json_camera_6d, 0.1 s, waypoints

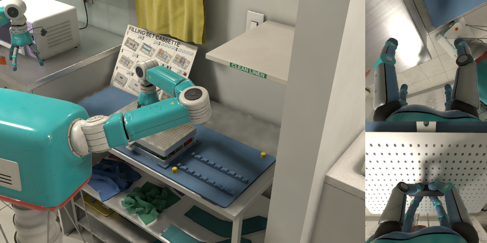R -127 -10 1723, 0 84 55, 10 54 -83, 19, tips 0 -14 122, 15 0 122, 0 18 122, -18 0 123. L -632 -247 1806, 0 84 55, 94 19 -29, 126, tips 0 73 123, 73 0 123, 0 -73 123, -73 0 123. Base. Camera 1789, 0 -84 -55
{"right": {"position": [-0.127, -0.010, 1.723], "rotation": [0.995, -0.051, 0.081, 0.096, 0.543, -0.834], "gripper": 0.019, "thumb": [0.000, -0.014, 0.122], "index": [0.015, 0.000, 0.122], "middle": [0.000, 0.018, 0.122], "ring": [-0.018, 0.000, 0.123]}, "left": {"position": [-0.632, -0.247, 1.806], "rotation": [0.350, -0.512, 0.784, 0.937, 0.191, -0.294], "gripper": 0.126, "thumb": [0.000, 0.073, 0.123], "index": [0.073, 0.000, 0.123], "middle": [0.000, -0.073, 0.123], "ring": [-0.073, 0.000, 0.123]}, "base": [0.000, 0.000, 0.000]}

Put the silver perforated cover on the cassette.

{"right": {"position": [-0.126, -0.008, 1.725], "rotation": [0.997, -0.045, 0.067, 0.081, 0.543, -0.836], "gripper": 0.005, "thumb": [0.000, 0.012, 0.102], "index": [-0.024, 0.001, 0.087], "middle": [0.000, -0.021, 0.087], "ring": [0.022, 0.001, 0.089]}, "left": {"position": [-0.631, -0.247, 1.806], "rotation": [0.351, -0.511, 0.785, 0.936, 0.191, -0.295], "gripper": 0.126, "thumb": [0.000, 0.073, 0.123], "index": [0.073, 0.000, 0.123], "middle": [0.000, -0.073, 0.123], "ring": [-0.073, 0.000, 0.123]}, "base": [0.000, 0.000, 0.000]}
